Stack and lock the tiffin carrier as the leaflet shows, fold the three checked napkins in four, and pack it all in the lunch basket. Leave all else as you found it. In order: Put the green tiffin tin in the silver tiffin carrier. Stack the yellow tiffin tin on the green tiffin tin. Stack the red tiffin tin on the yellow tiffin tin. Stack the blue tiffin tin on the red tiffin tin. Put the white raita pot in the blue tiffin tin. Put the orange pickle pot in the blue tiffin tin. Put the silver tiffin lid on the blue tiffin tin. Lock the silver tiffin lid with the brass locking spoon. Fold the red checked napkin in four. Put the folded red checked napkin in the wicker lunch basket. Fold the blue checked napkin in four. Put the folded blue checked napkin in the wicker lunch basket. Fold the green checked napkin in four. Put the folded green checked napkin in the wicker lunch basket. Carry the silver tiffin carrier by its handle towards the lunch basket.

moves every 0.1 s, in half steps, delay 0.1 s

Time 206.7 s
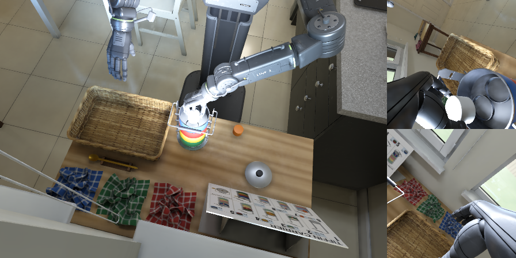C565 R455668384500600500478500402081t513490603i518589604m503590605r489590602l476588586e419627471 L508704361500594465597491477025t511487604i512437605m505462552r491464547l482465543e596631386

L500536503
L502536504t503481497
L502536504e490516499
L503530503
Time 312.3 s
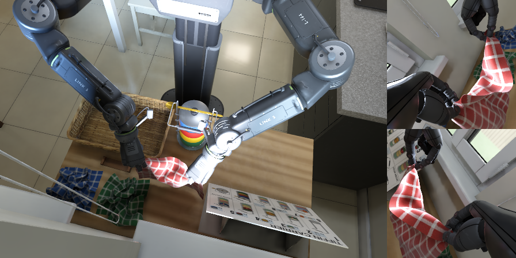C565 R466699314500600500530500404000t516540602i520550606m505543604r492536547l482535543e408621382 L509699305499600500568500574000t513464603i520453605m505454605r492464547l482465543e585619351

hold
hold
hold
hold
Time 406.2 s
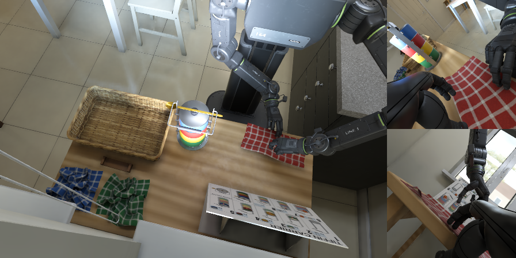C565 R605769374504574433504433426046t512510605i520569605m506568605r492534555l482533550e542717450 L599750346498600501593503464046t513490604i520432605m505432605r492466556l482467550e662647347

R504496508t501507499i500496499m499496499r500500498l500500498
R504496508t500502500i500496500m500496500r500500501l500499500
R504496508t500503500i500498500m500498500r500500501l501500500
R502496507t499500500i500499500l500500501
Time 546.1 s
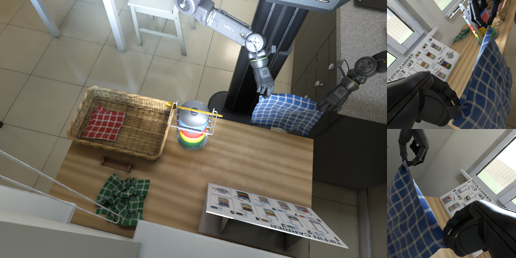C565 R578715391508597478534476409000t514536602i520548604m506548604r492536547l481535543e503666462 L634718379492599493574510567000t513463602i520453604m505453604r491464547l482465543e707622392

hold
hold
hold
hold
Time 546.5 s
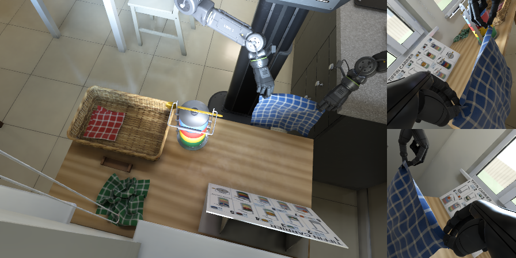C565 R578715391508597478534476409000t514536602i520548604m506548604r492536547l481535543e503666462 L634718379492599493574510567000t513463602i520453604m505453604r491464547l482465543e707622392

hold
hold
hold
hold
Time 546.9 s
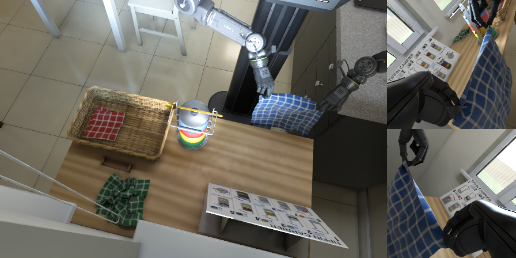C565 R578715391508597478534476409000t514536602i520548604m506548604r492536547l481535543e503666462 L634718379492599493574510567000t513463602i520453604m505453604r491464547l482465543e707622392

hold
hold
hold
hold
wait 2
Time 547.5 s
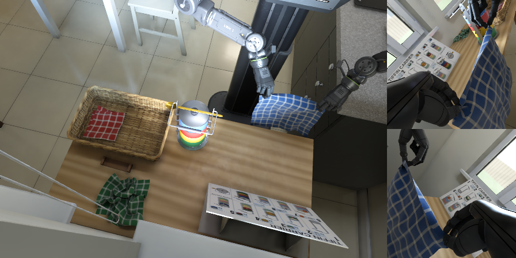C565 R578715391508597478534476409000t514536602i520548604m506548604r492536547l481535543e503666462 L634718379492599493574510567000t513463602i520453604m505453604r491464547l482465543e707622392

hold
hold
hold
hold
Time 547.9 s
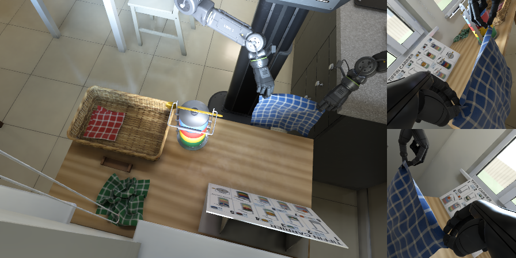C565 R578715391508597478534476409000t514536602i520548604m506548604r492536547l481535543e503666462 L634718379492599493574510567000t513463602i520453604m505453604r491464547l482465543e707622392

hold
hold
hold
hold
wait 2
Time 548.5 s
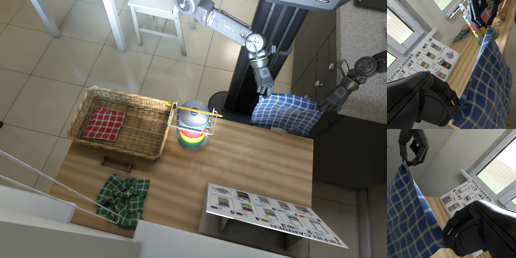C565 R578715391508597478534476409000t514536602i520548604m506548604r492536547l481535543e503666462 L634718379492599493574510567000t513463602i520453604m505453604r491464547l482465543e707622392

hold
hold
hold
hold
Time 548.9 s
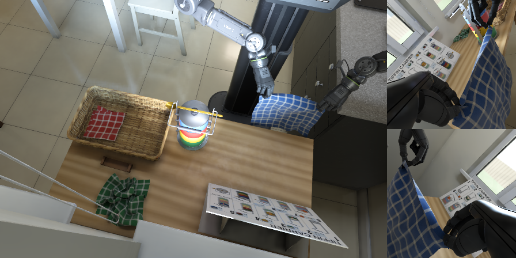C565 R578715391508597478534476409000t514536602i520548604m506548604r492536547l481535543e503666462 L634718379492599493574510567000t513463602i520453604m505453604r491464547l482465543e707622392

hold
hold
hold
hold
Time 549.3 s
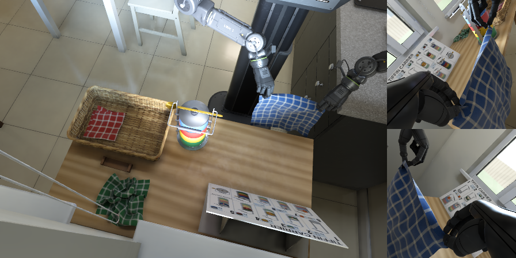C565 R578715391508597478534476409000t514536602i520548604m506548604r492536547l481535543e503666462 L634718379492599493574510567000t513463602i520453604m505453604r491464547l482465543e707622392

hold
hold
hold
hold
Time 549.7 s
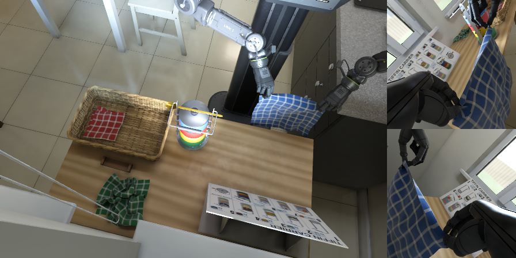C565 R578715391508597478534476409000t514536602i520548604m506548604r492536547l481535543e503666462 L634718379492599493574510567000t513463602i520453604m505453604r491464547l482465543e707622392

hold
hold
hold
hold
hold
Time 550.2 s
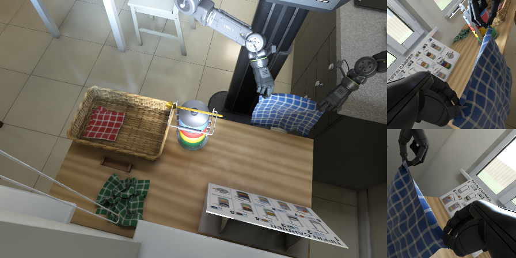C565 R578715391508597478534476409000t514536602i520548604m506548604r492536547l481535543e503666462 L634718379492599493574510567000t513463602i520453604m505453604r491464547l482465543e707622392

hold
hold
hold
hold
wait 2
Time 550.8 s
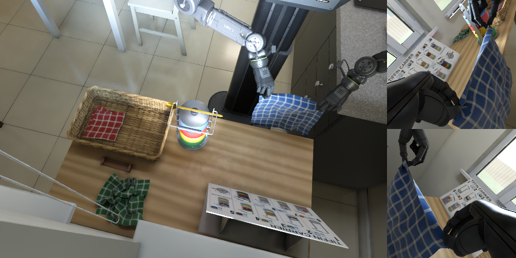C565 R578715391508597478534476409000t514536602i520548604m506548604r492536547l481535543e503666462 L634718379492599493574510567000t513463602i520453604m505453604r491464547l482465543e707622392

hold
hold
hold
hold
hold
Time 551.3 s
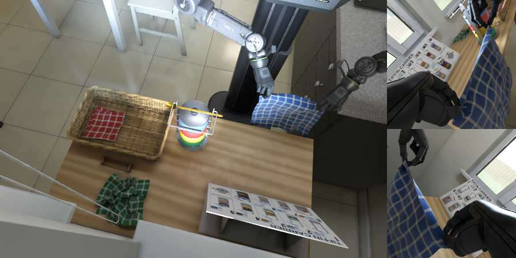C565 R578715391508597478534476409000t514536602i520548604m506548604r492536547l481535543e503666462 L634718379492599493574510567000t513463602i520453604m505453604r491464547l482465543e707622392

hold
hold
hold
hold
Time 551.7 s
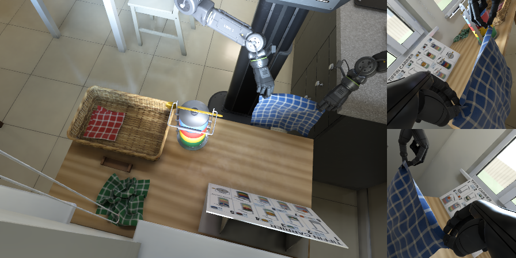C565 R578715391508597478534476409000t514536602i520548604m506548604r492536547l481535543e503666462 L634718379492599493574510567000t513463602i520453604m505453604r491464547l482465543e707622392

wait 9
R496502492500502500500 L496504492
R494508482 L494508482500498500500
R490516468502504501500 L492514469
R486520457502506501500 L490520460500496500500
R484524450502506501500e505512460 L487522453
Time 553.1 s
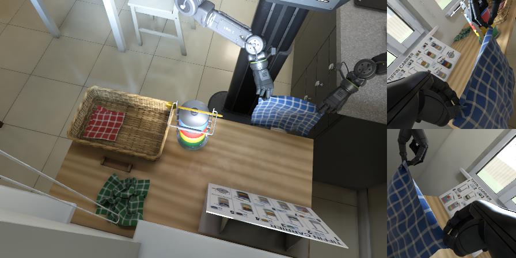C565 R578717389508597478533477409000t514536602i520548604m506548604r492536547l481535543e504667460 L634719376492599493573510567000t513463602i520453604m505453604r491464547l482465543e706624391

R484524447502506501500 L487524450498496499500
R484524447504506501500 L486522449
R485522446504506501500 L486522449498496499500
R485522446504506501500 L487520450500496500500
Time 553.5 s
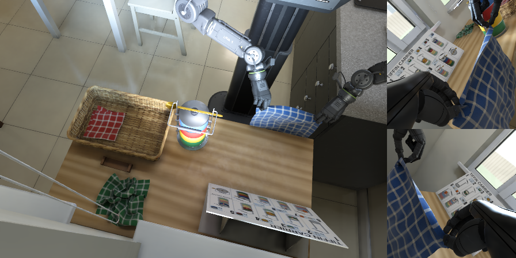C565 R575721379506598479530478407000t514536602i520548604m506548604r492536547l481535543e505669454 L632723367493599493572510569000t513463602i520453604m505453604r491464547l482465543e703627388

R487520447504506501500 L486518449500496500500e479514472
R487518447504506501500 L486516449501496498500
R485518446506506502500 L486516449
R485516446506506502500 L486516449501498498500
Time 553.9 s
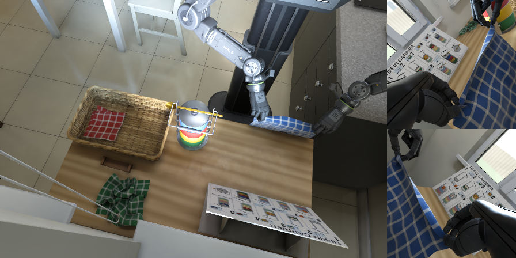C565 R573725370505598482526481405000t514536602i520548604m506548604r492536547l481535543e507671447 L630727358493599493570510570000t513463602i520453604m505453604r491464547l482465543e699630383

R485518446506506502500 L487516447500496497500
R485516446506506500500 L486514449
R485516446504506501500 L487514450500496497500
R485516446504506501500 L486514449
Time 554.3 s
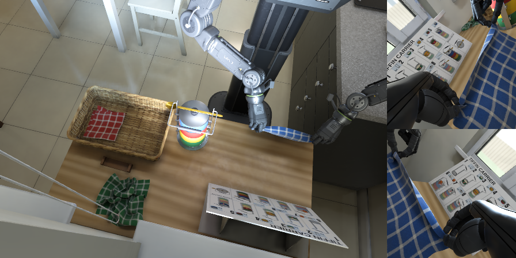C565 R571728360503599486523485404000t514536602i520548604m506548604r492536547l481535543e509672439 L627730348494600494569509572000t513463602i520453604m505453604r491464547l482465543e695633379

R487516447506506502500e511500449 L486514449501498498500
R486516449504506501500e509498450 L487512450501498498500
R487514450504506501500e512496452 L489512451501498498500
R486512452504506501500 L487510453501498498500
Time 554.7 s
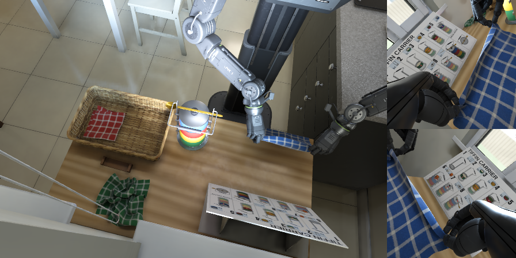C565 R569732350502599489520489403000t514536602i520548604m506548604r492536547l481535543e512672431 L625733339495600495568507573000t513463602i520453604m505453604r491464547l482465543e691635374

R487508453504506501500 L488508456
R488508456504506501500 L488508456501500498500
R488508456503506500500 L489508457503500497500
R488508456503506500500 L489506457
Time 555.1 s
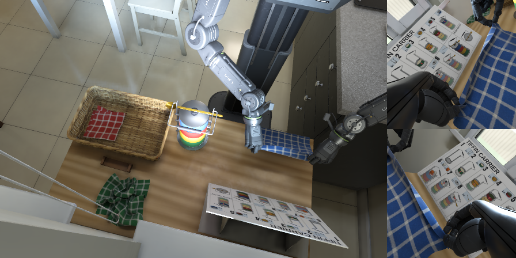C565 R567734342501600492516492402000t514536602i520548604m506548604r492536547l481535543e514671423 L624735331496600496568506573000t513463602i520453604m505453604r491464547l482465543e686636370

R488508456503506500500 L488506458
R490506463503504500500 L490504465500500497500
R492506472 L491504474
R494502485502502501500
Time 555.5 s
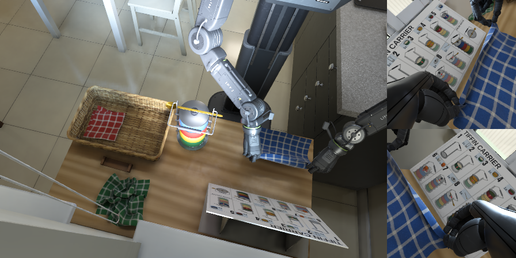C565 R565736334501600494513494401000t514536602i520548604m506548604r492536547l481535543e517670417 L622737323497600497568504573000t513463602i520453604m505453604r491464547l482465543e681637366

L498500496
hold
hold
L499498502
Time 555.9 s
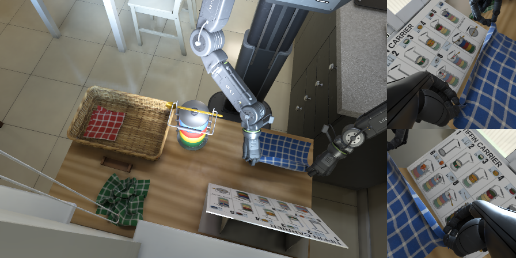C565 R564736332500600495512495401000t514536602i520548604m506548603r492536547l481535543e518670415 L621737321497600497568504573000t513463602i520453604m505453604r491464547l482465543e679637364

hold
hold
R498504499 L498504499
R497512495500502500500 L497510495
R495520488 L496516489
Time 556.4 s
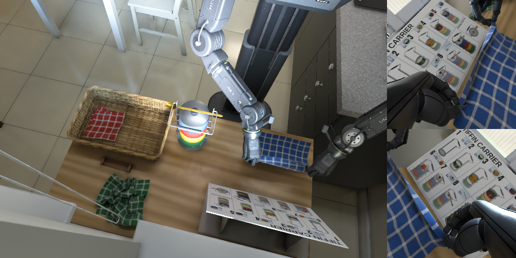C565 R564736331500600495512495401000t514536602i520548604m506548603r492536547l481535543e518670415 L621737321497600497568504573000t513463602i520453604m505453604r491464547l482465543e679637364

R493526484501504498500 L494522485
R493530481503504500500 L494526482
R494530482 L496526481
R494530485502504501500 L496526483
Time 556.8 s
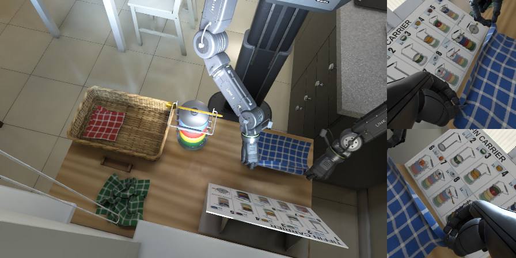C565 R564741329501600495510495401000t514536602i520548604m506548603r492536547l481535543e522670412 L621741318497600497568504573000t513463602i520453604m505453604r491464547l482465543e676640364

R496530489 L496526486
R497530495 L496528492
R500528503 L497528497
R503524515500498500500 L500526506500498500500
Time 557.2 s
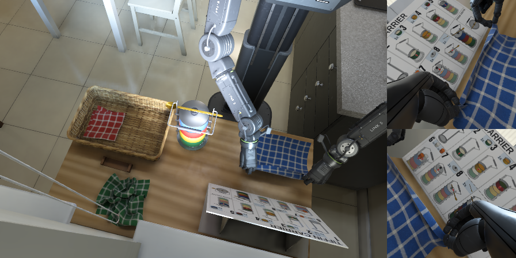C565 R563746326500600496509496400000t514536602i520548604m506548603r492536547l481535543e526669409 L620746315497600497568504573000t513463602i520453604m505453604r491464547l482465543e671645365

R506520526500496500500 L501522514
R507516535 L506518524498496499500
R507514538498496499500 L507516532498496499500
R509512539500496500500 L507512535498494499500
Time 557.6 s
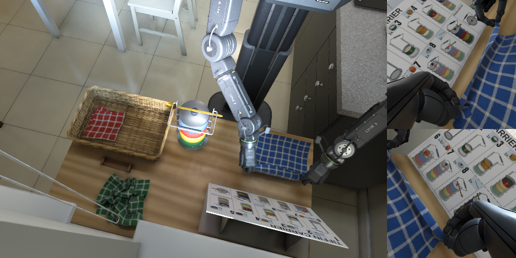C565 R564750329500600496510497401000t514536602i520548604m506548603r492536547l481535543e528670410 L620751317497600497567504574000t513463602i520453604m505453604r491464547l482465543e669649368

R510512540500494500500 L509512536
R511512543500494500500 L510512537501494498500
R511512546501494498500e486508522 L510510540e514504514
R511510546503492500500 L509508542501494498500
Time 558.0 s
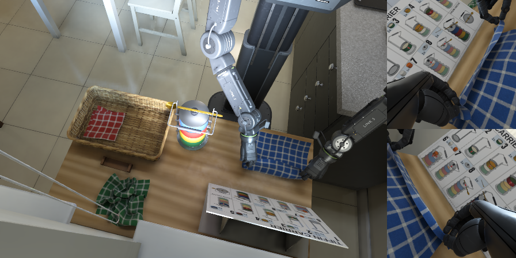C565 R566753336500600496513496401000t514536602i520548604m506548603r492536547l481535543e527672415 L622753323498600497565504576000t513463602i520453604m505453604r491464547l482465543e672652372

R510510547503492500500 L509510545503494500500
R511510546503492500500 L511510543503494500500
R511510546 L509510542501494498500
R511510543502494501500 L509508539
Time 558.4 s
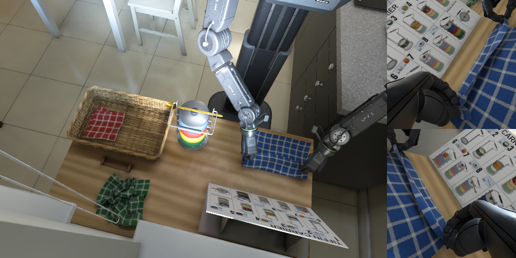C565 R568755344500600498518498402000t514536602i520548604m506548603r492536547l481535543e525673420 L624755330499600498562502578000t513463602i520453604m505453604r491464547l482465543e675652375

R510510540500494500500 L510510537501496498500
R509510539500494500500 L510508535500496500500
R509510539501496498500 L509510536501494498500
R509510539503496500500 L509510536
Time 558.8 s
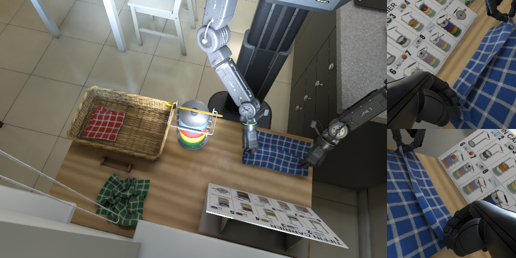C565 R570757351500600498521498402000t514536602i520548604m506548603r492536547l481535543e524674424 L626757336499600499560501580000t513463602i520453604m505453604r491464547l482465543e678653379

R510510537503496500500 L507508535501496498500
R510508532502496501500 L508508531
R506506526 L506506521500496500500
R503502515500498500500 L504504514
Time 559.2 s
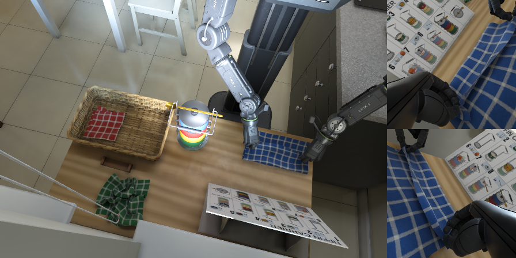C565 R572758357500600500523500403000t514536602i520548604m506548603r492536547l481535543e524675428 L627758342500600499558501582000t513463602i520453604m505453604r491464547l482465543e679655383

R501500508
hold
hold
R499500502
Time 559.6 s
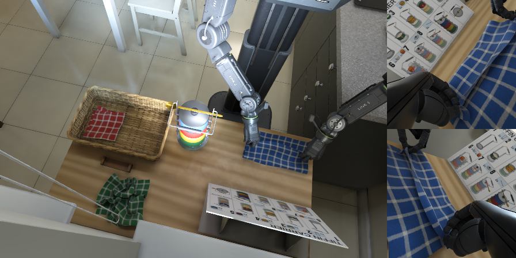C565 R572759359500600500524500403000t514536602i520548604m506548603r492536547l481535543e524675429 L628759343500600499557501582000t513463602i520453604m505453604r491464547l482465543e680655385

L500498503
R500500506 L502500507498498499500
R502502513 L502500513498498496500
R506504521502498501500 L506504521495496493500
R508504528 L509504526495494490500
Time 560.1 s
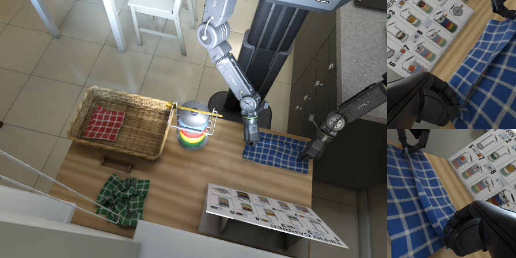C565 R573759360500600500524500403000t514536602i520548604m506548603r492536547l481535543e524675430 L628759344501600499556500583000t513463602i520453604m505453604r491464547l482465543e680655385

R511506530 L510506529493492489500e502504510
R510506532501498498500 L511506530493492489500
R511506530 L510506529495492490500
R508506528 L510506529496492492500
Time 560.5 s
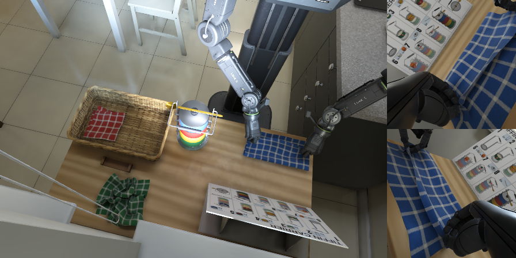C565 R575761365500600501526501403000t514536602i520548604m506548603r492536547l481535543e525676433 L631761349508600495552500586000t513463602i520453604m505453604r491464547l482465543e681656388

R509506526 L508506528498494493500
R509508526502500501500 L506506526500496494500
R508506522 L506506521500496494500
R504504517 L504506517
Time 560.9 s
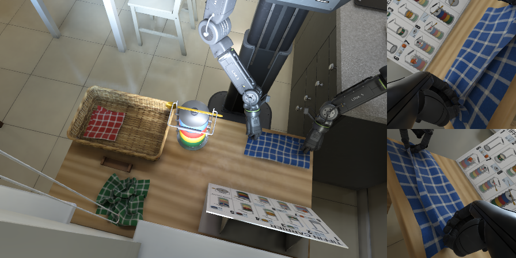C565 R576762369499600501526501403000t514536602i520548604m506548603r492536547l481535543e526676436 L632762353511599495549499587000t513463602i520453604m505453604r491464547l482465543e681657389

R501502511 L504504511500498497500
L500500506
R499500504
hold
hold
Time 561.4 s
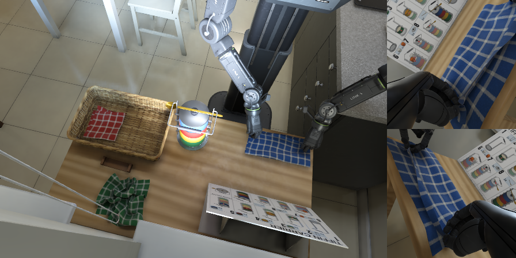C565 R577762371499600502526502403000t514536602i520548604m506548603r492536547l481535543e527676437 L633762355513599495548498588000t513463602i520453604m505453604r491464547l482465543e681658390

hold
R498502499 L500500500
R498504496 L498502499
R497504495 L498504499
R498506496 L498504499
R497504497e498498490
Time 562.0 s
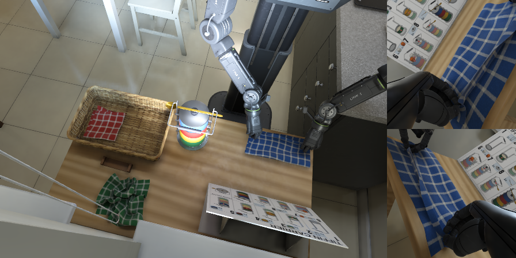C565 R577763370499600502526502403000t514536602i520548604m506548603r492536547l481535543e527676436 L633763354513599495548498588000t513463602i520453604m505453604r491464547l482465543e680658390

R497502500
R497500503 L502498504t500499500i499502500m500501500r500500501l500500501
Rm499499500 L500498506t500506502i500498501m500497501r500501503l500501503
R498500506t500500501i500499500m500500501r500500501l500500501 L502498507t500510502i500495501m500495501r500502507l501502506
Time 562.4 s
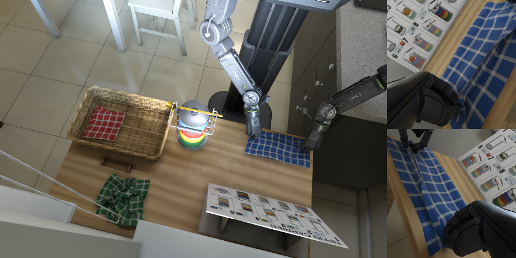C565 R577763369499600502526502403000t514536602i519548604m506548603r492536547l481535543e527676435 L633763354513599495548498588000t513464602i520453604m505453604r491464547l482465543e680658390

R498500506t499494502i500503501m500503501r500499503l501498504 L502500507m500495501r500501505
R498500506t499489502i500506501m500506501r500498507 L502500507t500508501i500494501m500494501
R498500506t499491502i500505501m500504501r500499504l501498505 Lt500503500i500498500m500497500r500500502
R498500506t500491501i501508501m500506501 L500498506t500506500i500493500m500495500l500500501
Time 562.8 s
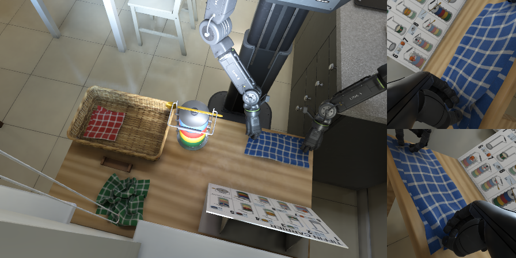C565 R576763370499600502526502403006t513531603i519550605m505551604r492535550l482534546e527676435 L633763355513599495548498588013t513473604i520448605m505448605r491466553l482467549e680658391

R498500506t500496501m500503501r500500502l500500503 L502498507t500502500i501496500m500498500r500500502l500500501
R498500506t500494500i501510500m500507500 L502498507t500506500i501491500m500494500
R498500506t500498500i500506500m500504500 L502500507t500503500i500497500m500498500r500500501
R499500507t500495500i500509500m500508500r500500502 Lt500505500i500496500m500495500
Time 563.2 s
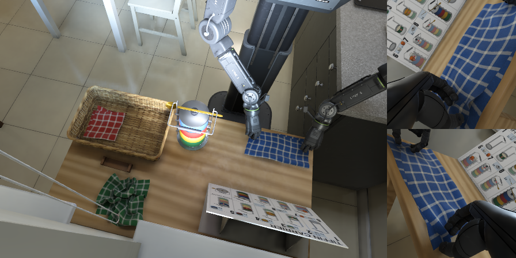C565 R576763371499600502526502403021t513523605i520557605m505556605r492534554l482533550e526676436 L634763356513599495548498588022t513478604i520442605m505443605r491466555l482467550e681658391

Rt500497500i500506500m500505500 L500498506
R499498504t500496500i500506500m500506500 L500494503
R497496503 L499488502
R499490502i500501500 L498482499t500501500
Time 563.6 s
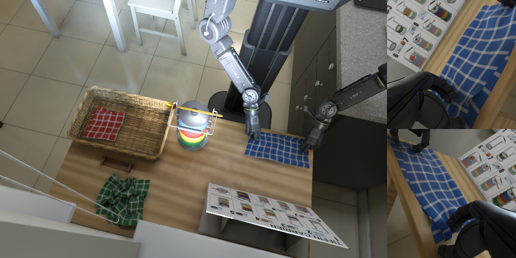C565 R576763372499600502526502403032t513519605i520565605m505563605r492534556l482533550e526676437 L634763357513599495548498588031t513482604i520439605m505438605r491466555l482467550e681658392

R500484500i500497500m500498500 L498474499
R501476498498500499500i500496500m500497500 L493470496499502502500
R500472497496500499500 L485466493499504504500
R502468494493500499500i500498500 L479466488500506506500
